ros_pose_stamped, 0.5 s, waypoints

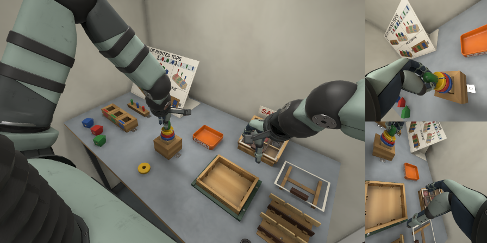R 481 -94 202, 0 -1 -100, 83 56 -1, 81, tips 13 -11 103, 20 89 104, 5 90 105, -8 34 56. L 480 218 141, -1 0 -100, -81 -59 0, 17, tips 13 -25 104, 19 -57 106, 3 -53 105, -10 -50 102. Base. Camera 81 -112 577, 65 42 -63, 54 -84 0
right_pose: {position: {x: 0.4808, y: -0.0937, z: 0.2020}, orientation: {x: -0.469, y: -0.883, z: 0.003, w: 0.000}}
right_gripper: {position: 0.0806}
right_thumb: {thumb_x: 0.0126, thumb_y: -0.0106, thumb_z: 0.1032}
right_index: {index_x: 0.0197, index_y: 0.0889, index_z: 0.1043}
right_middle: {middle_x: 0.0054, middle_y: 0.0896, middle_z: 0.1053}
right_ring: {ring_x: -0.0082, ring_y: 0.0339, ring_z: 0.0557}
left_pose: {position: {x: 0.4805, y: 0.2176, z: 0.1415}, orientation: {x: 0.891, y: -0.454, z: -0.004, w: 0.000}}
left_gripper: {position: 0.0172}
left_thumb: {thumb_x: 0.0130, thumb_y: -0.0251, thumb_z: 0.1037}
left_index: {index_x: 0.0190, index_y: -0.0568, index_z: 0.1056}
left_middle: {middle_x: 0.0033, middle_y: -0.0531, middle_z: 0.1046}
left_ring: {ring_x: -0.0103, ring_y: -0.0502, ring_z: 0.1023}
base: {forward: 0.0000, left: 0.0000, turn_left: 0.000}

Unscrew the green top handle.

right_pose: {position: {x: 0.4809, y: -0.0931, z: 0.2020}, orientation: {x: -0.469, y: -0.883, z: 0.003, w: 0.000}}
right_thumb: {thumb_x: 0.0125, thumb_y: -0.0103, thumb_z: 0.1033}
right_index: {index_x: 0.0192, index_y: 0.0890, index_z: 0.1043}
right_middle: {middle_x: 0.0055, middle_y: 0.0896, middle_z: 0.1053}
right_ring: {ring_x: -0.0084, ring_y: 0.0340, ring_z: 0.0556}
left_pose: {position: {x: 0.4809, y: 0.2165, z: 0.1405}, orientation: {x: 0.997, y: 0.081, z: -0.005, w: -0.003}}
left_gripper: {position: 0.0022}
left_thumb: {thumb_x: 0.0167, thumb_y: -0.0430, thumb_z: 0.0971}
left_index: {index_x: 0.0168, index_y: -0.0436, index_z: 0.1014}
left_middle: {middle_x: 0.0036, middle_y: -0.0496, middle_z: 0.1029}
left_ring: {ring_x: -0.0103, ring_y: -0.0501, ring_z: 0.1023}
base: {forward: 0.0001, left: -0.0007, turn_left: 0.000}
